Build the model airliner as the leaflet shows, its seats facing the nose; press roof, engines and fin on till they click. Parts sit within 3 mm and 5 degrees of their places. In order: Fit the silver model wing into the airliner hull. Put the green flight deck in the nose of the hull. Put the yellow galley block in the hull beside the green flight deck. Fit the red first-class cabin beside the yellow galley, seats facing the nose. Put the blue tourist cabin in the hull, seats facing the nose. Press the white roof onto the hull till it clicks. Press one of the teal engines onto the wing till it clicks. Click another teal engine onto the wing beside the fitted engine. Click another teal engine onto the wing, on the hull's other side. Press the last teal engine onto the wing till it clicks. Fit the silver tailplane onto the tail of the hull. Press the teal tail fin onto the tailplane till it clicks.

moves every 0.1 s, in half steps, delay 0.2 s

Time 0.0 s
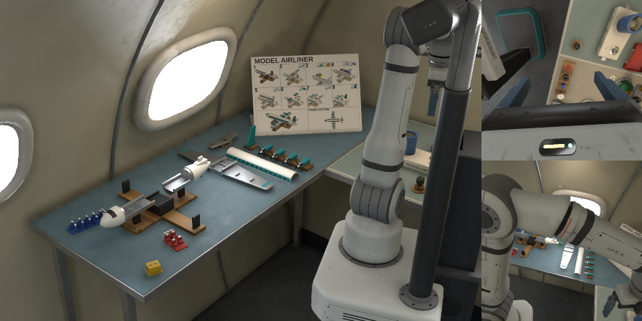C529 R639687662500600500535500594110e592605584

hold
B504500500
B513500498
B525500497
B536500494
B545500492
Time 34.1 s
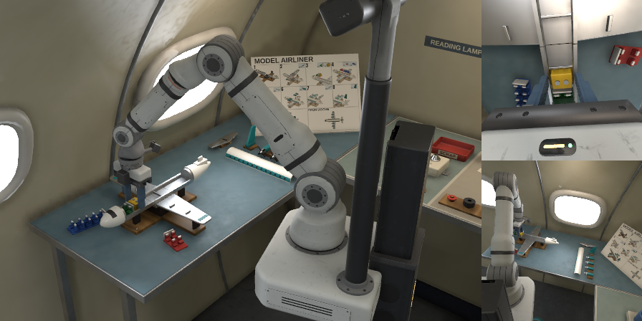C529 R419747628499600499577500437046e486627603

R544462468502448499500
R558486457502430499500
R565510453502420499500
R565524450500418500500
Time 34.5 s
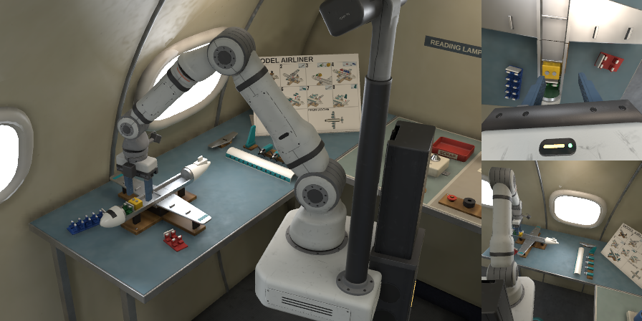C529 R426740623499600500593501464056e494621599

R565530450499416498500
R566536452499416498500
R565544453502418499500
R562548453500422500500
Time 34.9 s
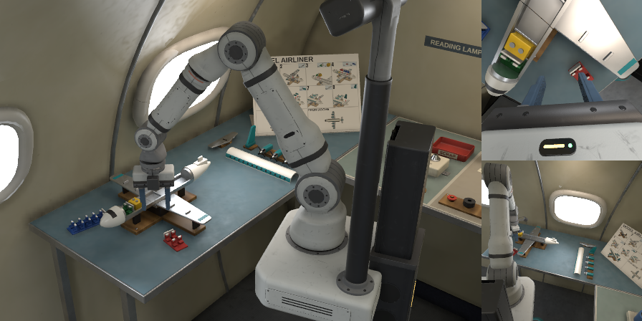C529 R439746613500600500598500521056e499617595

R553544460500436500500
R535536473499456498500
R518524487500476500500
R506512495
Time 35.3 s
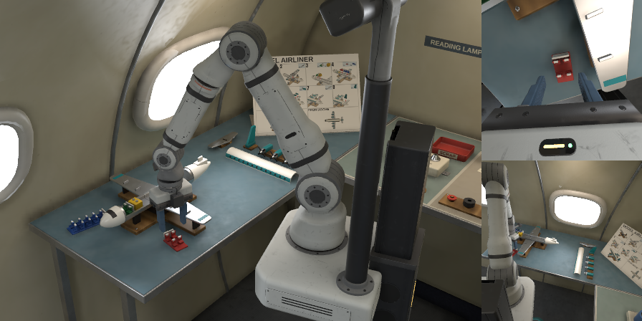C529 R450755605500600500579500561056e499617593

hold
hold
hold
R498508501
R498518501
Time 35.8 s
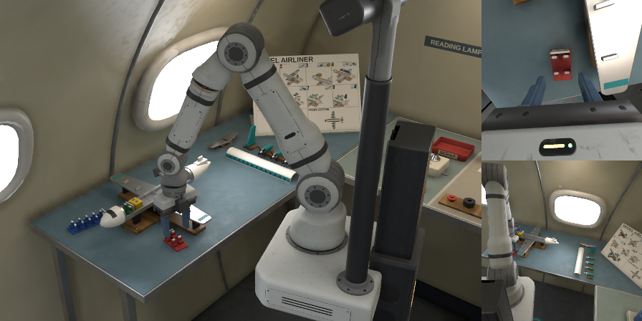C529 R451757604500600500576500565056e498617593

R500530500
R500534500
R500532500
R500524500500500500470
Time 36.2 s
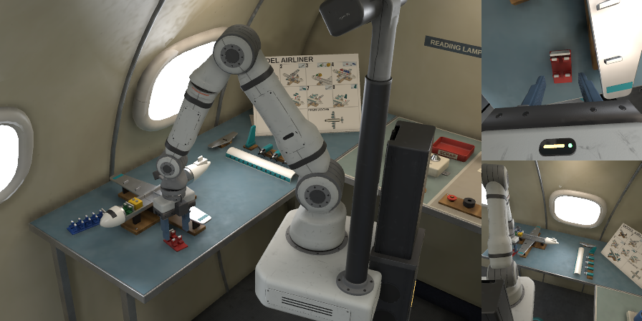C529 R450761604500600500576500565056e493620594

R500514500
hold
hold
hold
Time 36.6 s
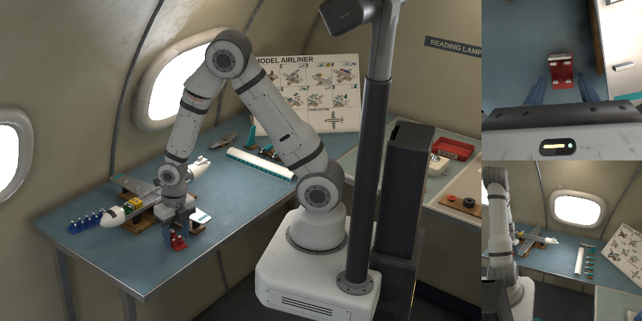C529 R450765604500600500576500565043e491622595

hold
R500496500
R500486500
R500470500
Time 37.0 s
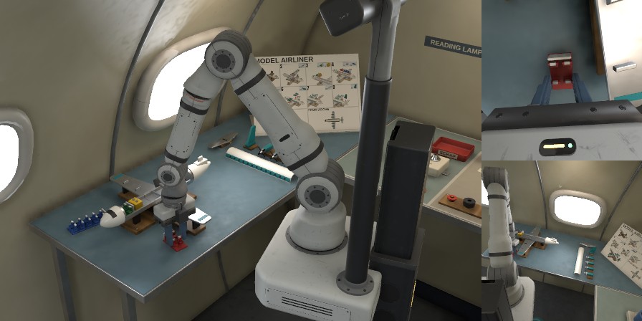C529 R450765604500600500576500565035e491622595

R498446507500508500500
R490426516500520500500
R476416533499542498500
R463420549499560498500
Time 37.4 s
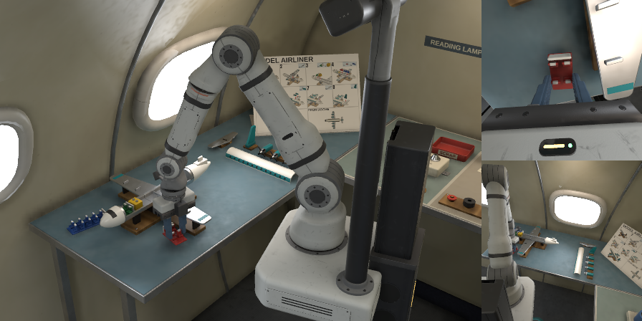C529 R450756606500600500580500560035e498617593

R455436562500572500500
R453452566502576499500
R452468564502578499500
R452478564500578500500
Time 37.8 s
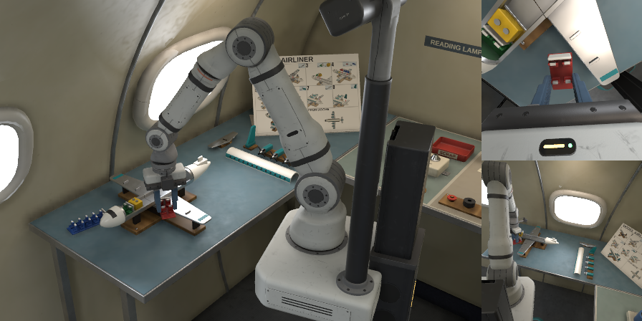C529 R442742617500600500598500518035e503615596

R452486564501578502500
R454492563500578500500
R454506560500574500500
R460520555500568500500
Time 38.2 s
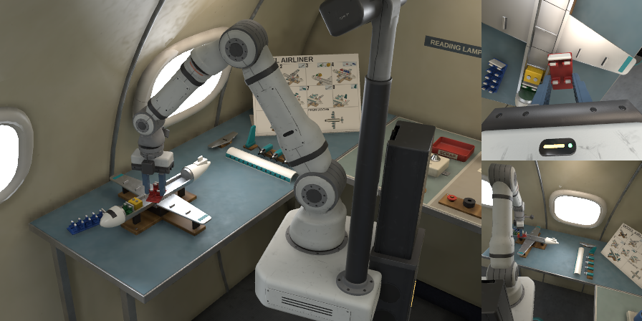C529 R432738630501600499593499464035e498619602

R476530536501544502500
R489532515
R498520501
R502508499500500500500
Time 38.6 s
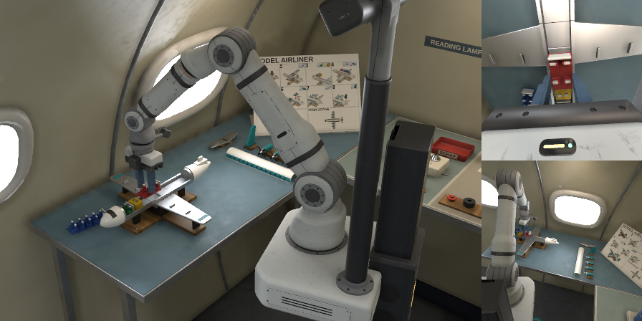C529 R427744637500600499577499436035e492624607

hold
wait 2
R500508500
R500518500501498502500
R500524500
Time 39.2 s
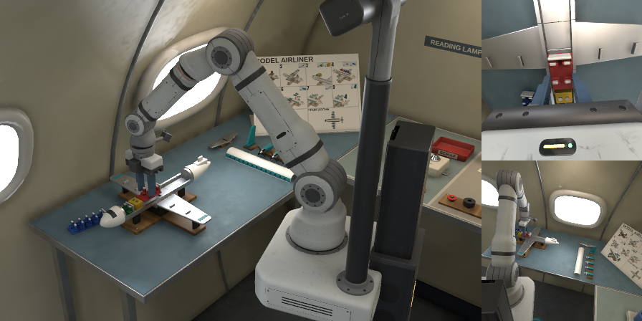C529 R427745637500600499577499436035e491625607

R499522498
R500514500
hold
hold
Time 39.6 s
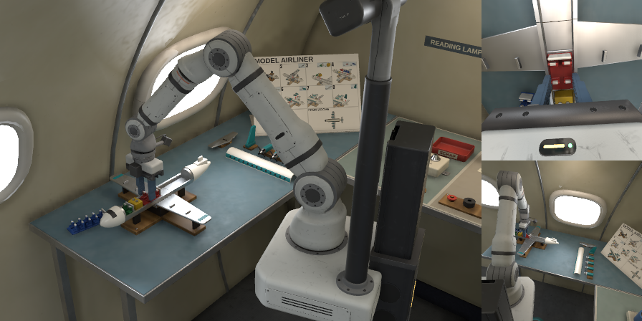C529 R426749637500600500578500437035e489627608

hold
R500500500500500500513
hold
hold
hold
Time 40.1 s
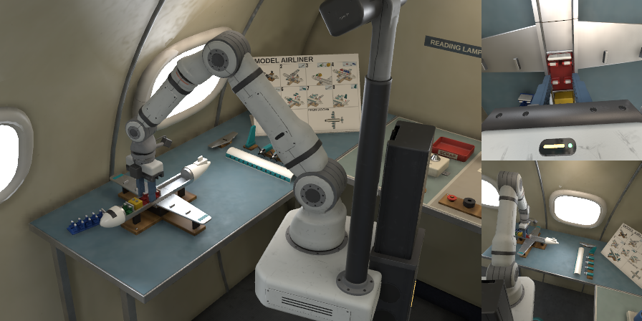C529 R427750637500600500577500437037e489627608

hold
hold
R502492499
R502476499
R482462497500504500508
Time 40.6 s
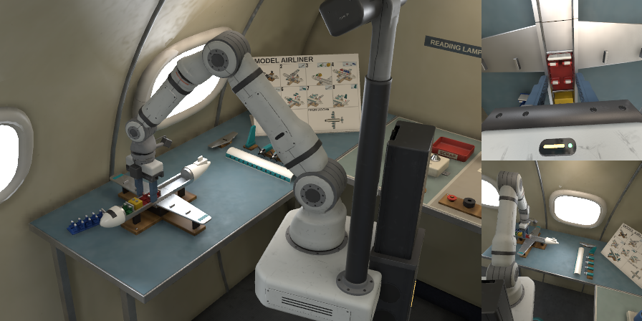C529 R427749637500600500577500437048e489626608

R448456491500508500500
R409466485500512500500
R382482482500516500500
R370502479500518500500
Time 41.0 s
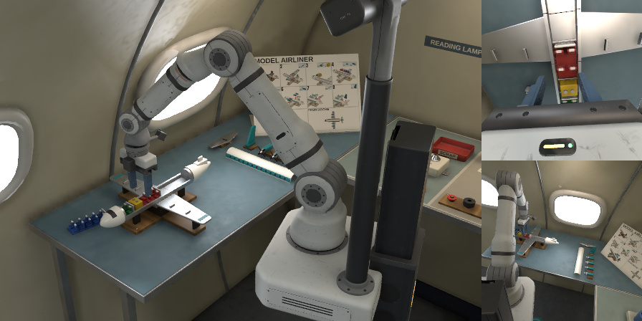C529 R417742636500600500574500433056e488627606

R368520478500518500500
R380540479500516500500
R399562483500514500500
R428568490498510501500
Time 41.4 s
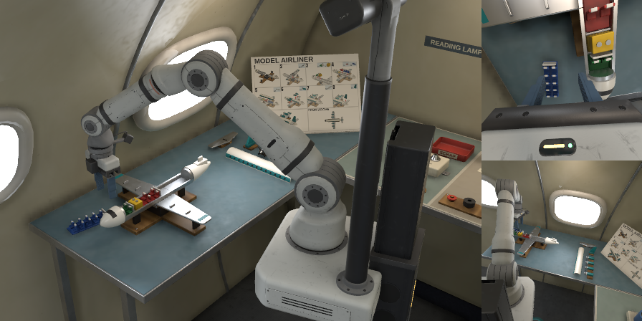C529 R392745631501600500566500425056e472643605

R462558495
R489534499
R500514500501500502500
R500504500
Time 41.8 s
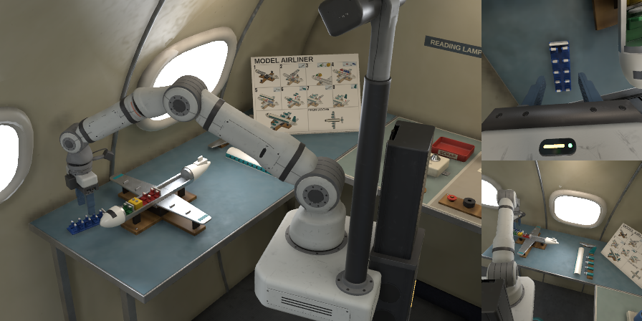C529 R383756630501600499562499422056e463656606

hold
hold
R500508500
R500518500
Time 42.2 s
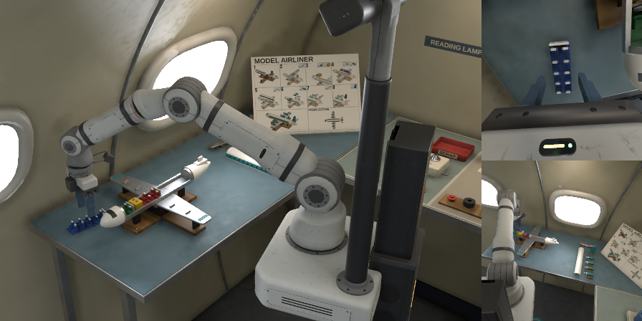C529 R383757630500600500562500422056e463656606

R500530500
R502534499
R502532499
R500524500500500500470
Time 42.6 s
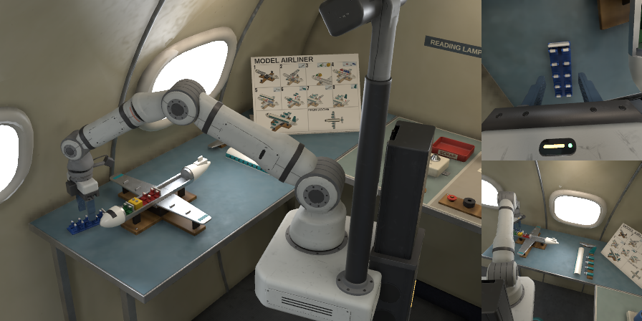C529 R383762630500600500562500422056e462659606

R501514502
hold
hold
hold
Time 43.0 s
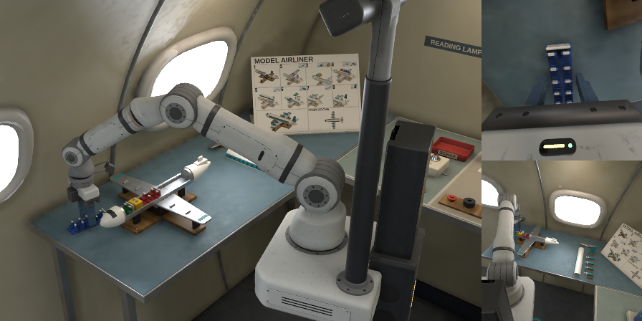C529 R383765630501600500562499422039e461660607

hold
R500496500
R500484500
R503466500
R523444509500498500500
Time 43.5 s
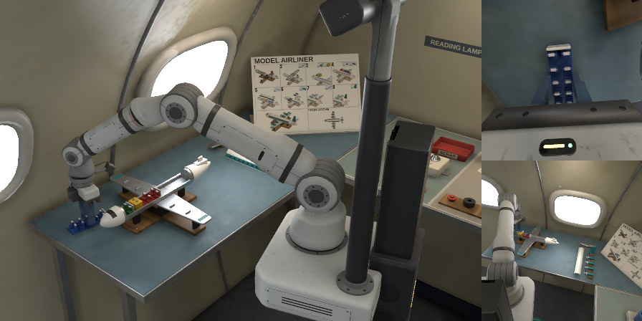C529 R383765630500600500562500422035e461660607

R548430520500496500500
R578424536500492500500
R600428547500490500500
R614436551499490498500
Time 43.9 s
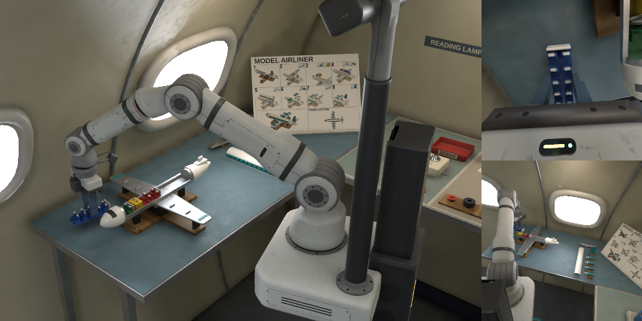C529 R389754632500600500564500423035e469647607

R619442551499490498500
R622452554500488497500
R623460556502488499500
R624470557502488499500
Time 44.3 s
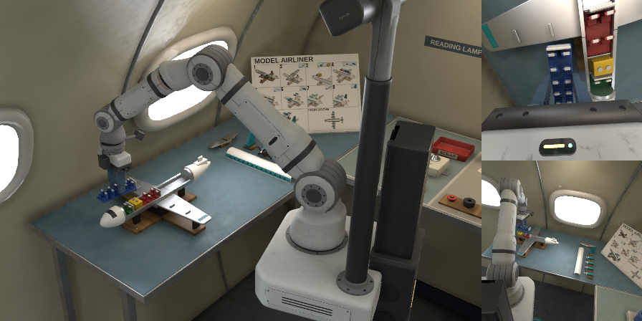C529 R411741643500600499569500428035e486630610

R623480556500488500500
R608506550499490498500
R585532538499492498500
R548546522
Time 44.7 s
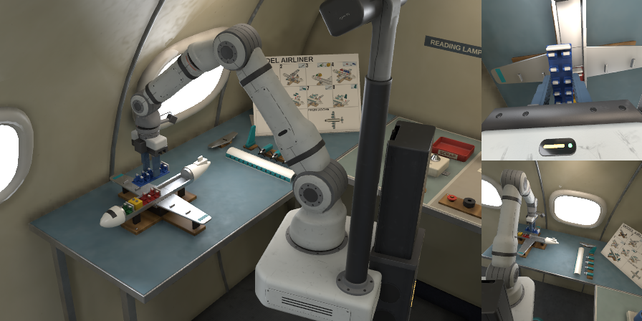C529 R435736654499600500575500434035e500621613

R518542509502498499500
R501524502
R499508498
hold
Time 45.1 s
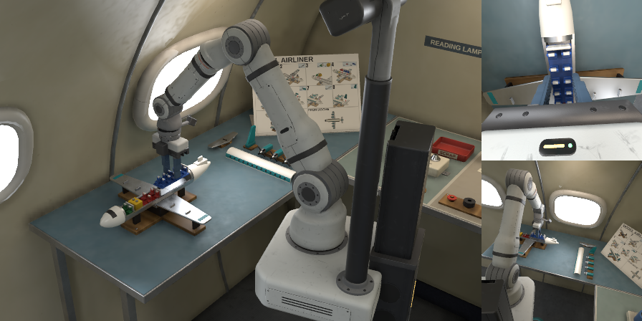C529 R444744658500600500577499436035e500623616

hold
R501504502
R504510505
R504516505
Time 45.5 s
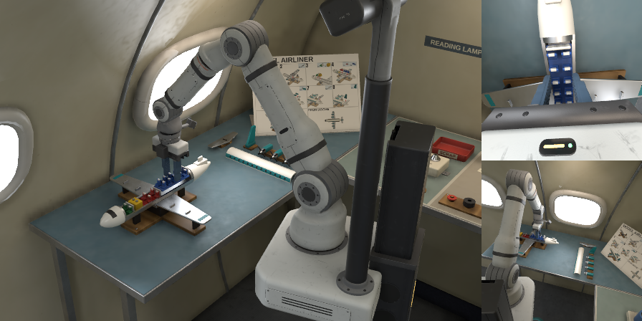C529 R444744658500600500577500436035e500623616

R501520502
R500520500
R500516500
R500508500
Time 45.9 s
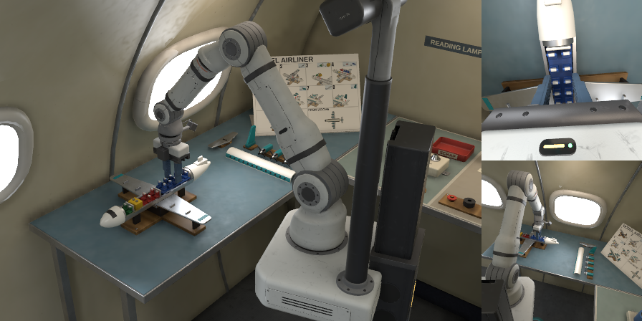C529 R444748659500600500577500436035e498624618

hold
hold
R500500500500500500513
hold
hold
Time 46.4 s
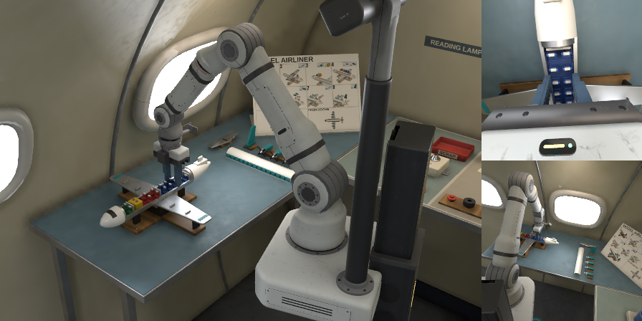C529 R444749659500600500577500436035e498625618

hold
hold
hold
R502498499
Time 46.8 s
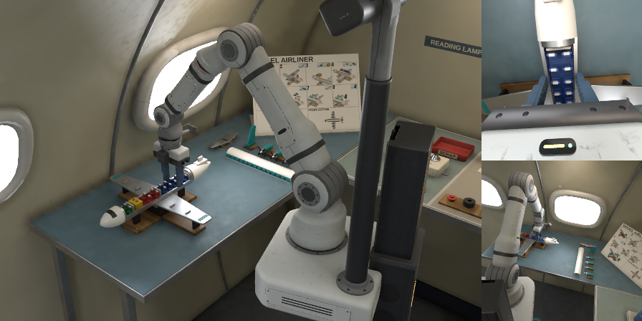C529 R444750659500600500577500436048e498625618

R500486500
R504468502500498500517
R516448513500490500500
R535436528500478500500
R562444552500460500500
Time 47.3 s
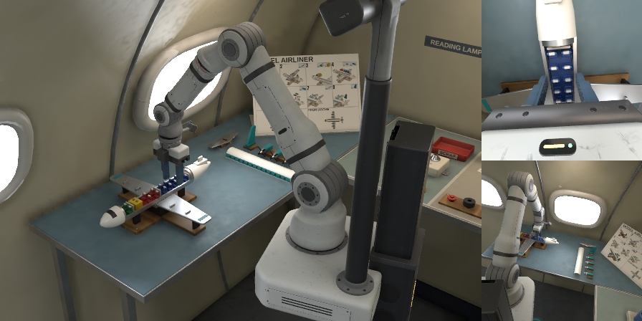C529 R445746659500600500577500437048e501622617

R586460571500446500500
R600478581500438500500
R602490584500436500500
R601500582502434499500
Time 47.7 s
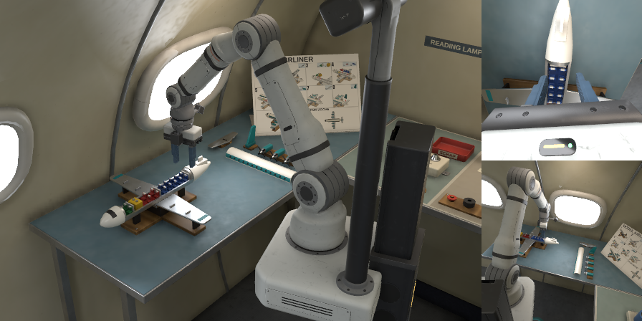C529 R458735670500600500592500462057e512618619

R602508584502434499500
R602514584500434497500
R602520584500436497500
R599526583502436499500
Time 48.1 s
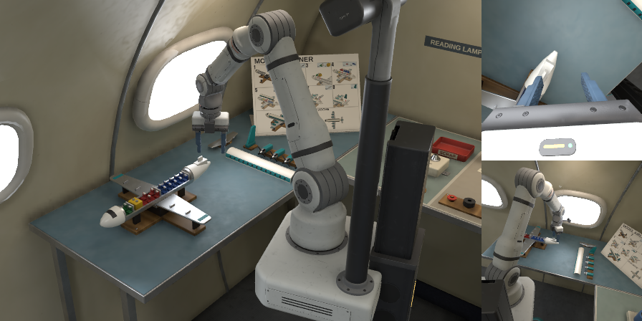C529 R479736687499600500600501506065e520619627

R598530582500436500500
R596538579500436500500
R593548576502440499500
R581558568502448499500
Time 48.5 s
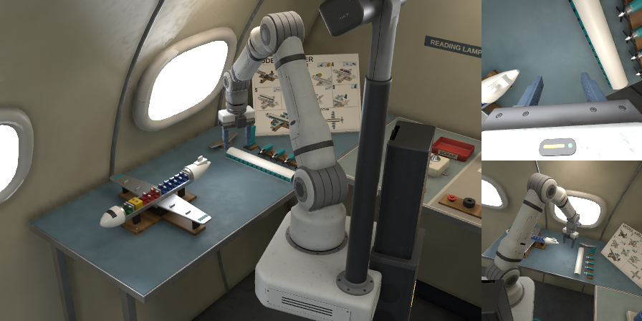C529 R499741704499600499588501548065e527623638

R565562555502458499500
R540556535502472499500
R519542516502486499500
R505522503
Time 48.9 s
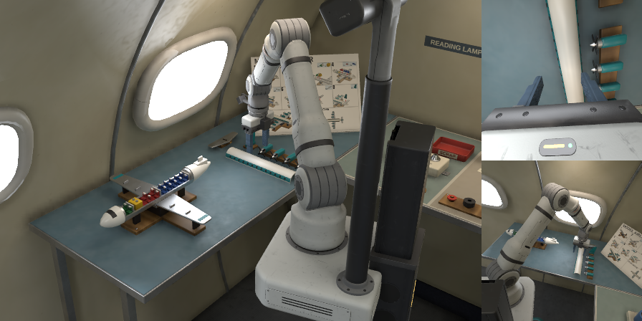C529 R514753716500600499567501575065e531632649

hold
hold
hold
hold
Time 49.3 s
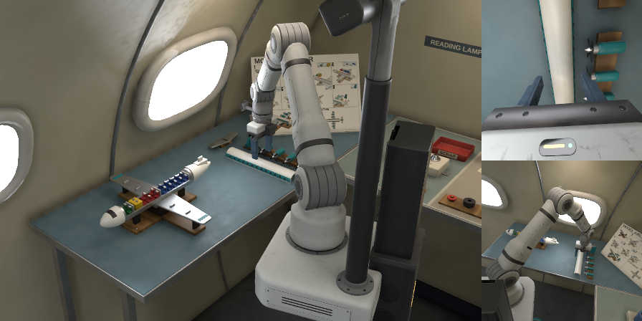C529 R516757717500600500564500577065e531633651

R500514500
R500528500
R500540500
R498542501
R500540500
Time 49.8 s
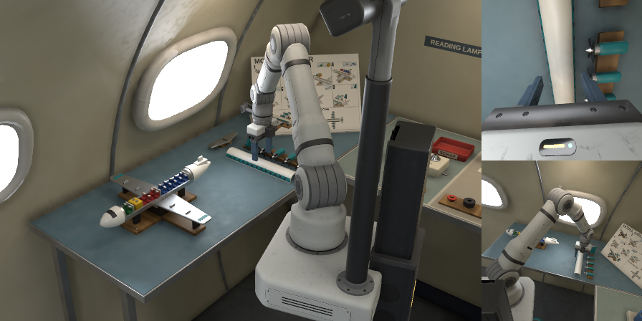C529 R516760717500600500564500577065e531636653

R500532500500500500481
R500518500
R500506500
hold
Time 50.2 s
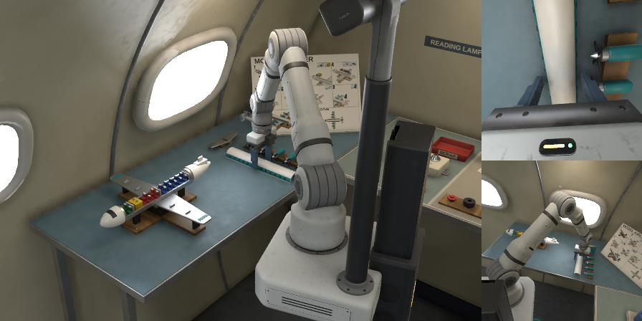C529 R516768717500600500564500577061e530639656

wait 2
R500498500500500500491
R500486500
R500468500
R496442495500498500500
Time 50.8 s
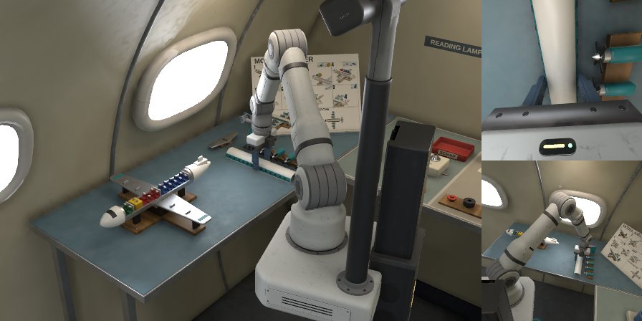C529 R516768717500600500564500577054e530639656

R488420489500494500500
R468406472500482500500
R447404453500470500500
R426418434500460500500
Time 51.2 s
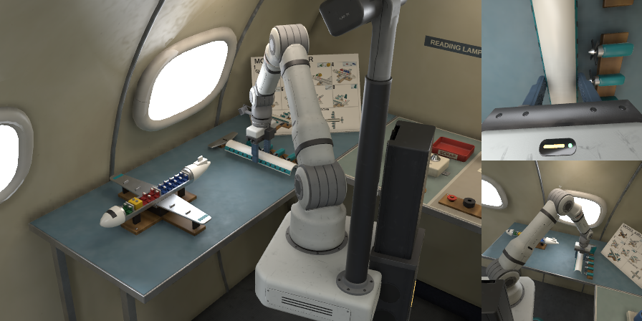C529 R514755716500600500562500579054e530631648

R415434425500454500500
R407450419497452500500
R406458417498450501500
R404468414498448501500
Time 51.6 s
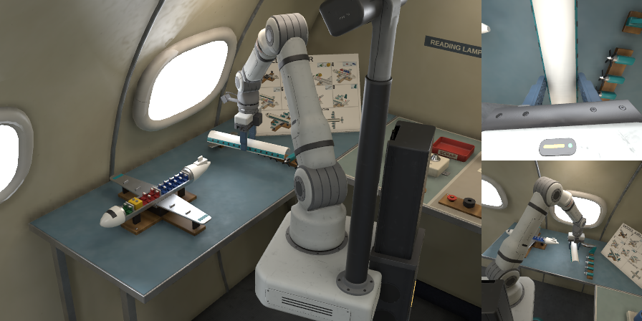C529 R499740703500600501537499593054e525621633

R402474412500446500500
R401482414500446500500
R401486414498446501500
R401490414498446501500
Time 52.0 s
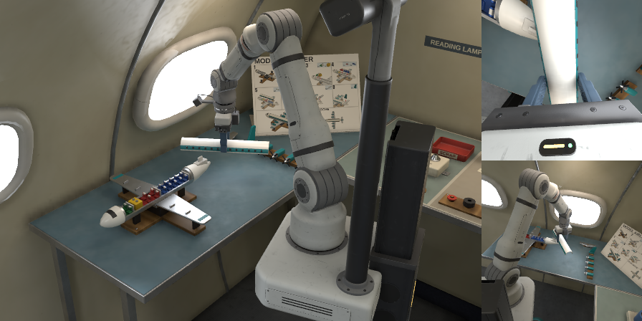C529 R479733686501600500502500600054e519617622

R399496412498446501500
R399502412500446500500
R399506412498446501500
R401512414498446501500
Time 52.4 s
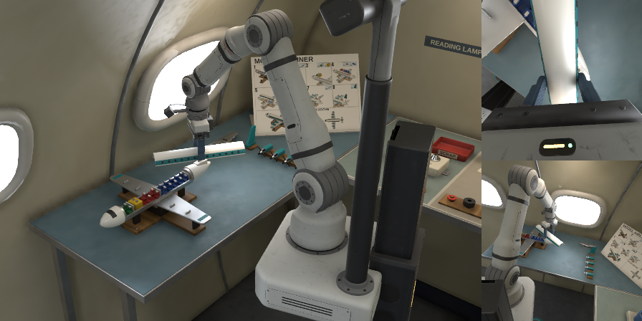C529 R459732668500600500465500594054e511616615

R402520415498448501500
R413534425500454500500
R427544436500462500500
R458546462498476501500
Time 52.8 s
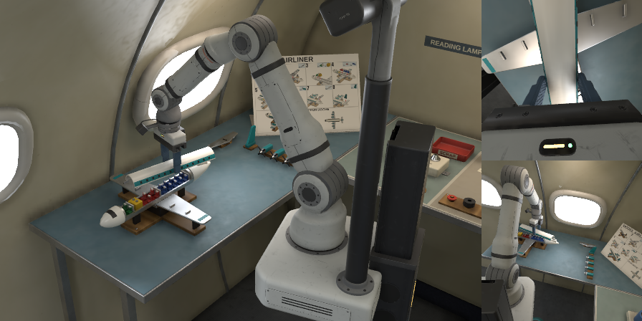C529 R439735650500600500433500574054e501620610

R480538486
R497522500
hold
hold
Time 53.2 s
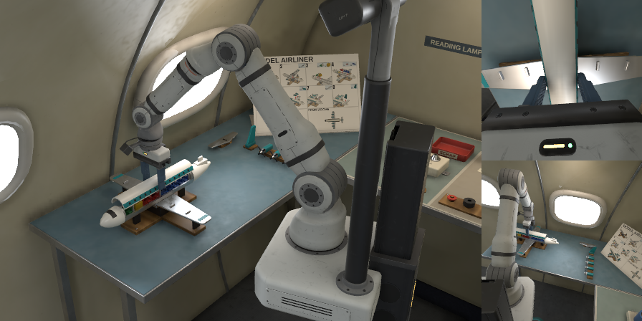C529 R432744643500600499423501564054e494624610

hold
hold
hold
R502500499
R503504500
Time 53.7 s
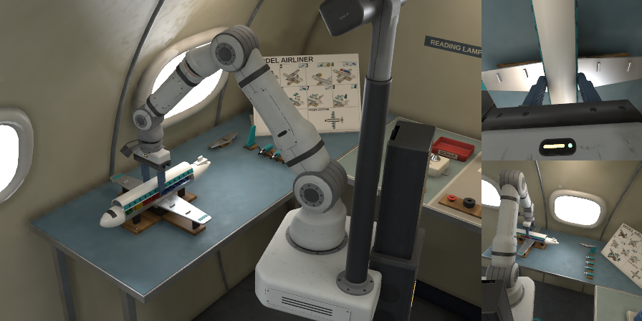C529 R432744644500600499423500564054e494624610

R501508502
R500510500
R500510500
R500512500
R500512500
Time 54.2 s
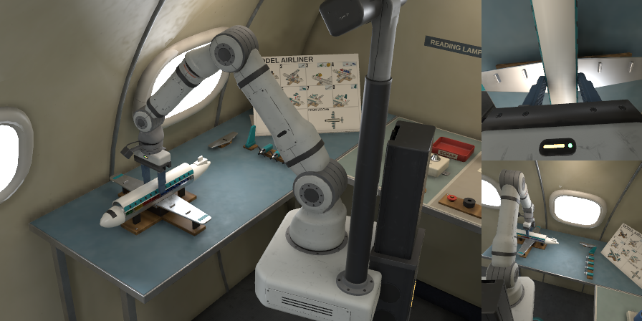C529 R432746644500600499423501564054e493624610

R500512500
R500510500
R500510500
R500512500
